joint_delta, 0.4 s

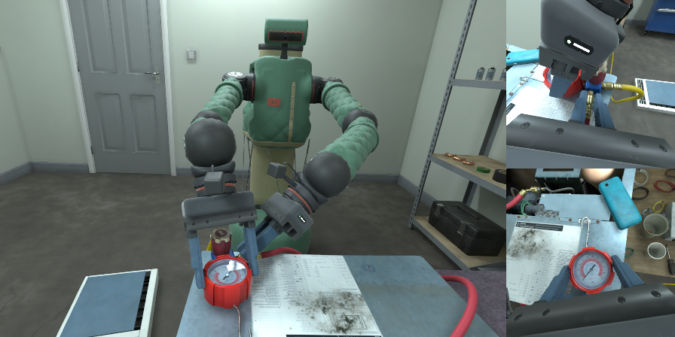R joints 76 10 -37 34 -136 71 -9, 1202 -205 37, 49 18 -85, 34 -94 0, 75. L joints 81 0 -76 34 -70 47 -65, 1132 -176 27, 34 -72 -60, -94 -24 -24, 15. Torso joints 460. Camera 1543 -185 336, -94 3 -34, 2 100 4

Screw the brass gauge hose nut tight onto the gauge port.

R502498499494499495504490 L497553434631391341518510
